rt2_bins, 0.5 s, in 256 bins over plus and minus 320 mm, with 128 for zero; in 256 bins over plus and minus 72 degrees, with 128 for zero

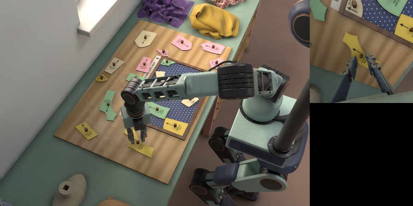R 415 264 55, 0 0 -100, -77 -63 0, 28. Base. Camera 62 887 1220, 25 -55 -80, -91 -42 0

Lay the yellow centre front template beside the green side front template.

0 128 128 122 128 128 128 204 128 128 128
